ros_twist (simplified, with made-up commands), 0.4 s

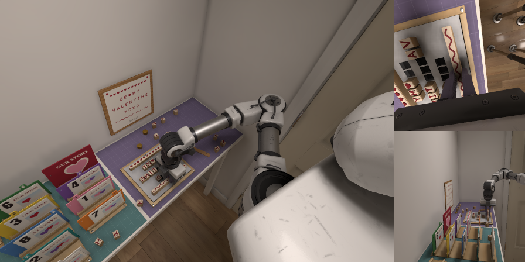R 546 94 39, -1 0 -100, -96 -26 1, 13. Base. Camera 218 287 780, 50 -43 -75, -52 -85 14

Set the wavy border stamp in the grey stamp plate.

twist: {linear: {x: 0.000, y: 0.000, z: -0.018}, angular: {x: 0.00, y: 0.00, z: 0.00}}
gripper: {position: 0.028}
cmd_vel: {linear: {x: 0.000, y: 0.000}, angular: {z: 0.000}}
